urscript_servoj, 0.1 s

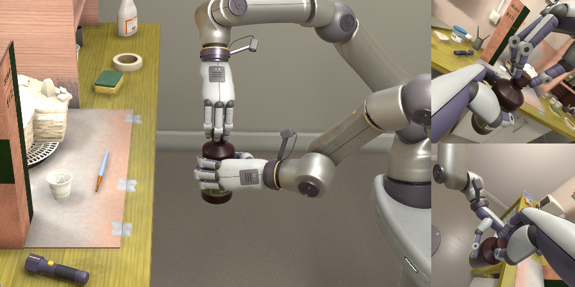R joints -16 39 50 14 81 -65, 560 -107 209, -1 0 -100, 18 98 -1, 25, tips 17 29 137, 24 69 138, 6 72 138, -13 65 134. L joints -31 40 117 -3 -39 63, 565 -116 128, 19 -92 -34, -98 -20 1, 63, tips 17 -12 136, 26 -91 138, 6 -92 138, -16 -93 134. Camera 921 1193 1021, -22 -82 -53, -97 23 4
servoj([-0.2863, 0.6727, 0.8710, 0.2411, 1.4163, -1.1344]) # right
rq_move(195) # right
set_thumb([0.017, 0.029, 0.137]) # right
set_index([0.024, 0.069, 0.138]) # right
set_middle([0.006, 0.072, 0.138]) # right
set_ring([-0.013, 0.065, 0.134]) # right
servoj([-0.5417, 0.7028, 2.0399, -0.0536, -0.6812, 1.0916]) # left
rq_move(103) # left
set_thumb([0.017, -0.012, 0.136]) # left
set_index([0.026, -0.091, 0.138]) # left
set_middle([0.006, -0.092, 0.138]) # left
set_ring([-0.016, -0.093, 0.134]) # left

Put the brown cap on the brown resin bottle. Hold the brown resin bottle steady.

servoj([-0.2864, 0.6732, 0.8722, 0.2413, 1.4150, -1.1348]) # right
rq_move(232) # right
set_thumb([0.018, 0.049, 0.131]) # right
set_index([0.023, 0.057, 0.134]) # right
set_middle([0.005, 0.064, 0.135]) # right
servoj([-0.5426, 0.7000, 2.0402, -0.0511, -0.6776, 1.0889]) # left
rq_move(140) # left
set_thumb([0.019, -0.034, 0.133]) # left
set_index([0.025, -0.082, 0.137]) # left
set_middle([0.005, -0.081, 0.136]) # left
set_ring([-0.016, -0.090, 0.134]) # left
